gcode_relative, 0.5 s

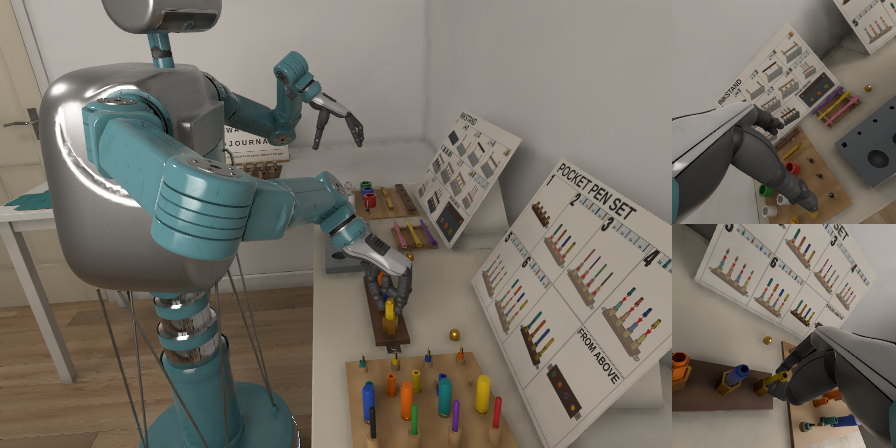R 474 -283 59, 3 -2 -100, 87 -49 4, 6, tips 15 31 125, 16 59 126, 7 45 63. L 409 238 225, 0 0 -100, -100 0 0, 96, tips 15 12 123, 21 -106 124, 4 -106 125. Base. Camera 388 -909 492, 0 92 -40, 100 -3 -7

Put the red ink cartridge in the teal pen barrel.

T1 G91 G1 X2.4 Y-5.3 Z33.3 A0.0 B0.0 C0.0 S11.5
T1 M100 (thumb) -0.2 -2.8 0.1
T1 M100 (index) -0.8 4.6 -0.3
T1 M100 (middle) 0.0 -1.0 2.6
